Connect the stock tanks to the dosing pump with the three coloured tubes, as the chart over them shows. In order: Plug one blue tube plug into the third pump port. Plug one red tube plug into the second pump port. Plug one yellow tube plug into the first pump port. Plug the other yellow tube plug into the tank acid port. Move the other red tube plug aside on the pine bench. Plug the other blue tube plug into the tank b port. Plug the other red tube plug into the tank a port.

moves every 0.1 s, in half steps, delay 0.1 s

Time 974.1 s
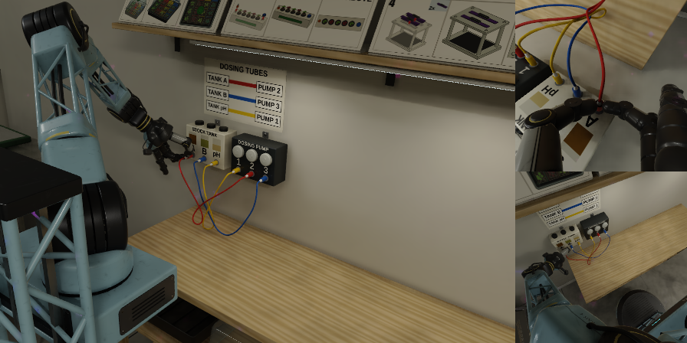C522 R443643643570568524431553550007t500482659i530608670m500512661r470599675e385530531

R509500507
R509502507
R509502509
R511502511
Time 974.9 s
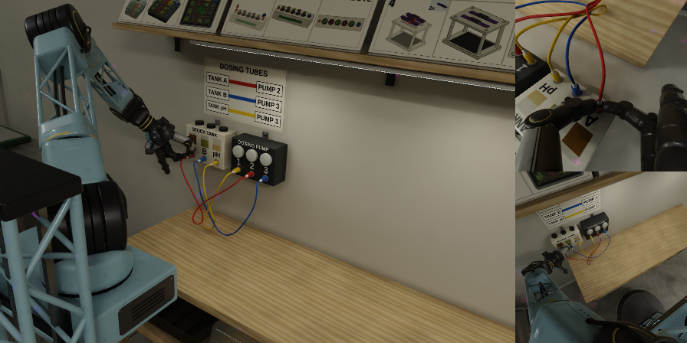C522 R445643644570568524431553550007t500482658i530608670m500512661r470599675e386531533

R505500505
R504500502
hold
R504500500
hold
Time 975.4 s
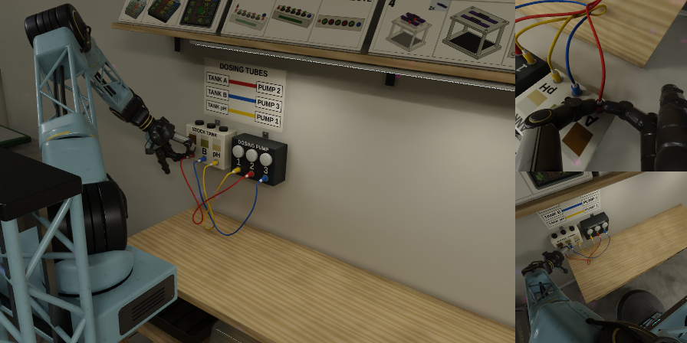C522 R445643644570568524431553550007t500482658i530608670m500512661r470599675e386531532

hold
Rt500509496m500487493
R502500500t500500499m500499500
Rt500499500m500501500
hold
Rt500498500m500502500
R500502498m500502500
Rt500494500i500501499m500506500r500502499
R498498498t500493500i500508494m500510500r500513492
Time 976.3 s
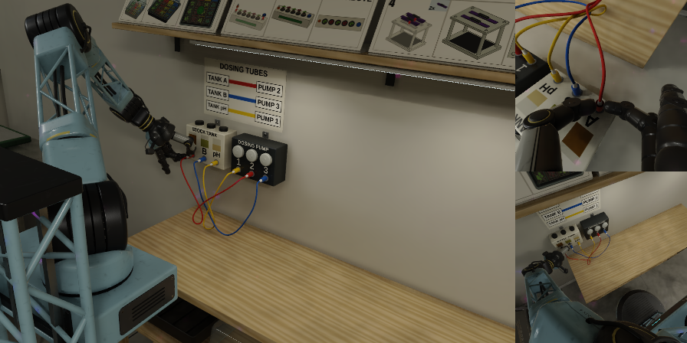C522 R445643644570568524431553550012t500479658i530608670m500515661r470599675e386531532

R489490493t500491500i500512491m500511500r500516490
R478484485t500490500i500513490m500512500r500516490
R465480472502500504500t500489500i500509492m500511500r500515489
R457480458507500511500i500506495r500511491
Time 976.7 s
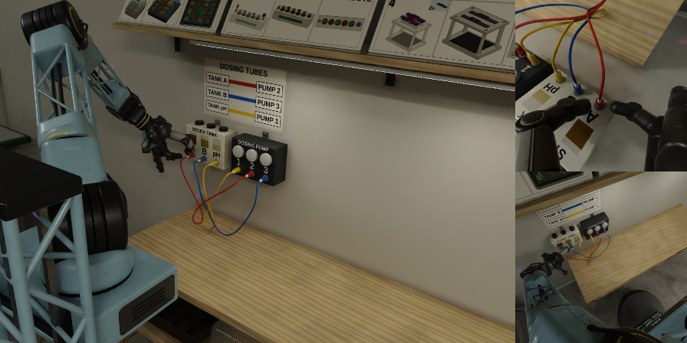C522 R440640641569568524430552550036t500469658i530621660m500528661r470617663e384527529

R448482443510500515500t500496500
R442482434512500518500i500505496
R440480430510500515500r500502498
R442476426508502513500
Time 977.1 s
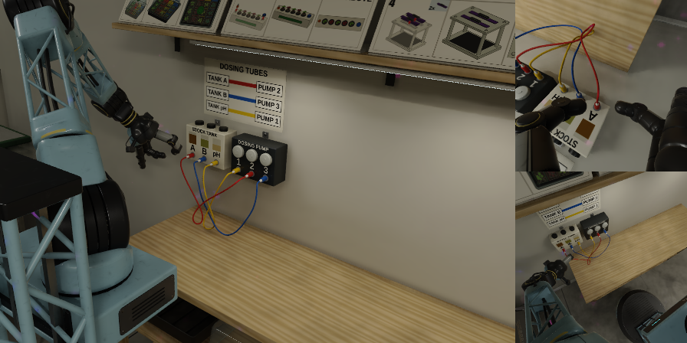C522 R428636628560574531425539553044t500465658i530624658m500532661r470624658e382514515

R443470425505502509500e482450429
R444466427
R450468433
R458474445
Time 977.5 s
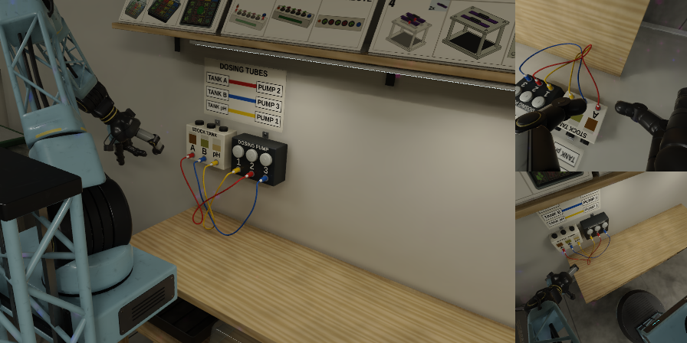C522 R416630612557575533423534554044t500465658i530625657m500532661r470625657e379504500

R469480458
R479484473
R492492487
hold
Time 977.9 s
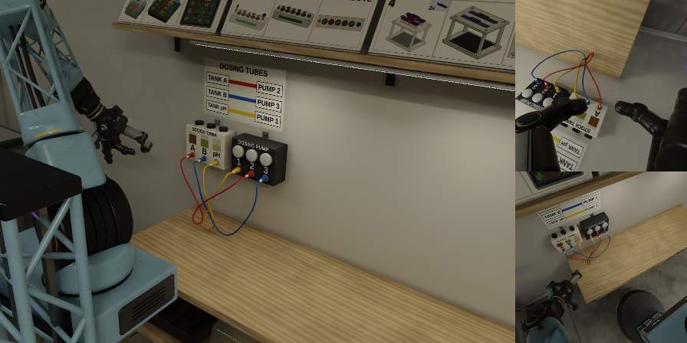C522 R411627605557575533424535555044t500465658i530625657m500532661r470625657e379500494

hold
hold
R500500500
hold
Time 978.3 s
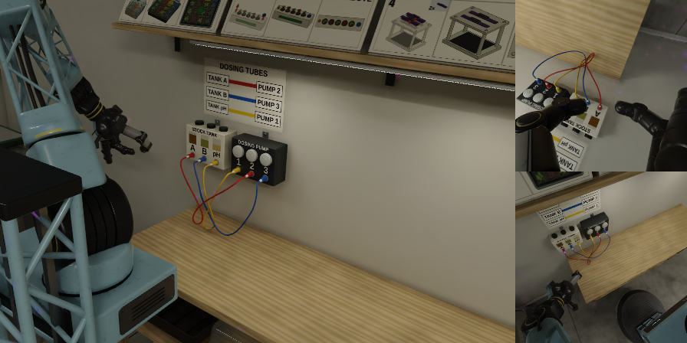C522 R411627605557575532424535555044t500465658i530625657m500532661r470625657e379501494

hold
hold
hold
hold
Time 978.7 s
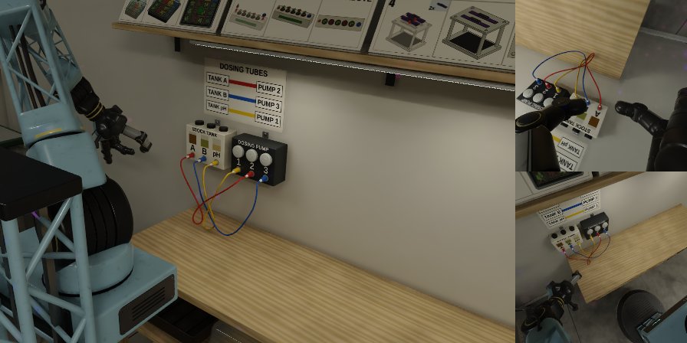C522 R411627605558575532424535555044t500465658i530625657m500532661r470625657e379501494

hold
hold
hold
hold
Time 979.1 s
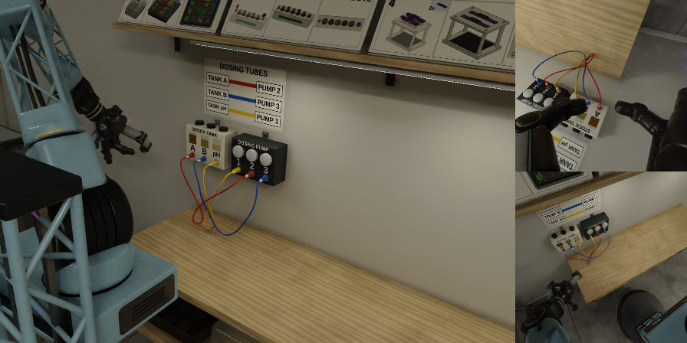C522 R411627605558575532424535555044t500465658i530625657m500532661r470625657e379501494

done
